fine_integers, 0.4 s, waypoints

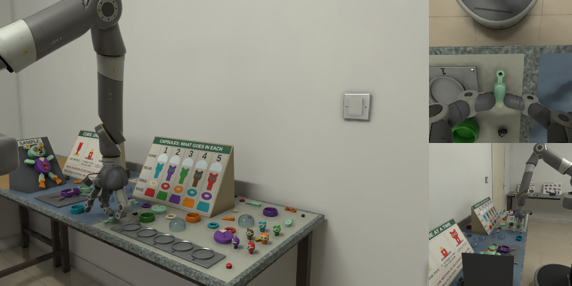R 475 75 23, 0 0 -100, -5 100 0, 11, tips 0 -19 158, 30 117 163, 0 14 161, -30 117 163. Base. Camera -84 -938 441, 71 69 -15, 70 -71 1
47477,7520,2325,-840,31372,-67,1054,0,-1935,15765,3034,11716,16288,0,1449,16058,-3034,11684,16326,0,0,0

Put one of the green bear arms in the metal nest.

47455,7487,4334,-848,31371,-60,0,0,-1854,15751,3034,11591,16376,0,1198,15884,-3034,11606,16385,0,0,0
